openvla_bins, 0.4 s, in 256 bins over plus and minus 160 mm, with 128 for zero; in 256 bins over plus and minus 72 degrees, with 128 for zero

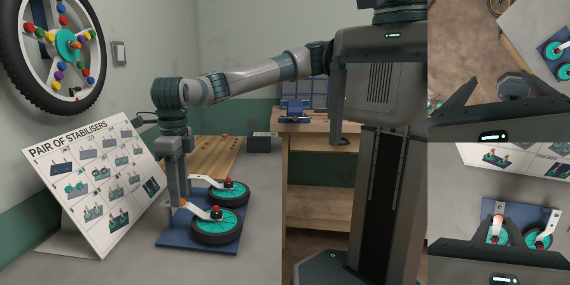R -87 135 716, 4 95 30, 23 -30 93, 42. L 250 3 420, 4 96 29, -72 -17 67, 128. Base. Camera 442, -4 -95 -29

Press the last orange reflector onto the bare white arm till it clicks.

140 90 192 128 128 128 85 128 128 128 128 128 128 255 128 128 128
